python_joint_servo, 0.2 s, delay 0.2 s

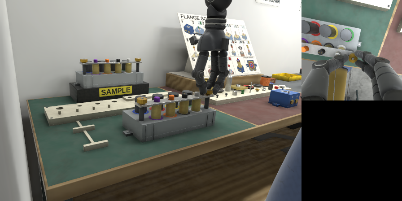R joints 129 33 -120 136 -63 17 -88, 531 -126 121, 0 0 -100, 12 -99 0, 17, tips 0 -20 176, 15 18 178, -15 21 178. Torso joints 605. Base. Camera 55 386 268, 81 -51 -28, -52 -85 4
arm.servo_j([2.251, 0.575, -2.091, 2.376, -1.094, 0.299, -1.539])
arm.gripper.move(0.017)
arm.move_thumb(0.000, -0.020, 0.176)
arm.move_index(0.015, 0.018, 0.178)
arm.move_middle(-0.015, 0.021, 0.178)
torso.move(0.605)
base.move(0.000, 0.000, 0.000)

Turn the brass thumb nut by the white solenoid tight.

arm.servo_j([2.237, 0.581, -2.072, 2.373, -1.112, 0.303, -0.952])
arm.gripper.move(0.000)
arm.move_thumb(0.000, 0.006, 0.163)
arm.move_index(0.015, -0.002, 0.169)
arm.move_middle(-0.015, -0.003, 0.169)
